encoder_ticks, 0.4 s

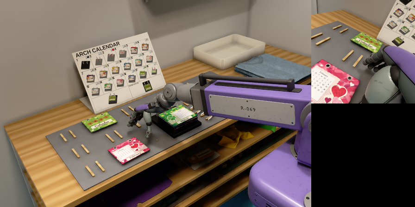R joints -10 78 28 22 -37 -1, 655 184 69, 2 37 -93, 100 8 6, 88, tips 15 -3 122, 21 98 121, 4 101 123, -12 101 119, -28 99 100. Torso joints 687. Base. Camera -208 730 785, 69 -51 -51, -62 -78 -6
1933,2939,28,2300,1627,2041,88,15,-3,122,21,98,121,4,101,123,-12,101,119,-28,99,100,687,0,0,2048

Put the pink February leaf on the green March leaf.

1873,2928,28,2232,1643,2145,93,15,-15,119,21,109,116,4,110,120,-12,110,116,-29,107,95,687,0,0,2048
